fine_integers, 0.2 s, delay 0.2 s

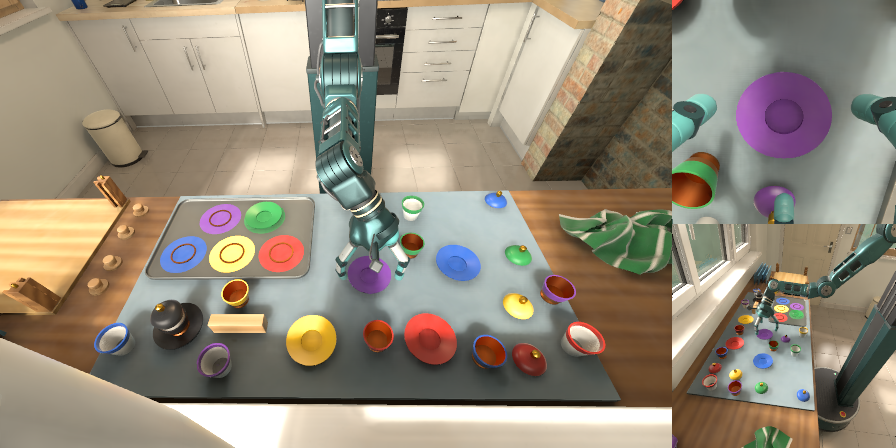R 576 52 80, -1 0 -100, -52 -85 0, 116, tips 0 -67 153, 58 33 153, -57 33 153. Base. Camera 947 -1 628, -66 -3 -75, -1 100 -4
57585,5203,8022,-30235,8504,89,11591,0,-6672,15282,5753,3322,15267,-5682,3280,15265,0,0,0

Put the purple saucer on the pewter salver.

57680,5120,4212,-30222,8513,77,11586,0,-6531,15281,5715,3284,15258,-5721,3287,15260,-4,0,-4
